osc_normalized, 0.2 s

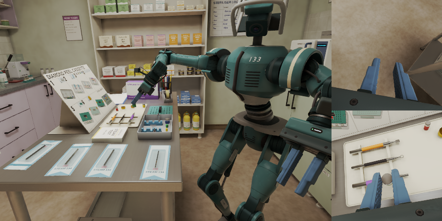R 503 -333 95, 53 -36 -76, -57 -82 -1, 18. L 516 436 110, 64 -3 -77, -6 -100 -1, 24. Base. Camera 875 575 367, -50 -81 -32, -85 53 -3

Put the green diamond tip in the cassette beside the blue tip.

[-0.093, 0.264, -0.013, 0.000, 0.000, 0.000, 1.00, 0.000, 0.000, 0.000, 0.000, 0.000, 0.000, 0.57, 0.000, 0.000, 0.000]
